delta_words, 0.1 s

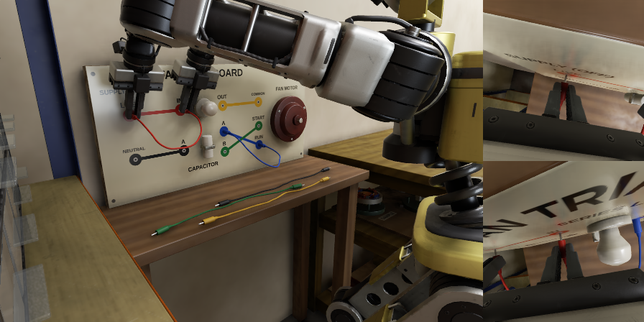R -154 86 835, -37 90 24, 80 17 58, 10. L -272 86 754, -32 90 30, 80 9 59, 11. Base. Camera 329, -1 28 96, 100 3 0

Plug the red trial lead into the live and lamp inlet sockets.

R left 7 away 9 tipaway 0 close 10 L left 7 away 9 tipaway 0 close 11 B500500500
